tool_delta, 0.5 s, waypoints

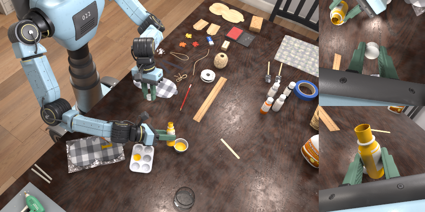R 91 1033 596, 94 31 14, 30 -56 -77, 32. L 3 924 710, 12 94 -32, -85 26 46, 24. Camera 1885, 4 81 58, 100 -4 0

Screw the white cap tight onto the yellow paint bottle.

R550428437490513530494 L501500509500500500476
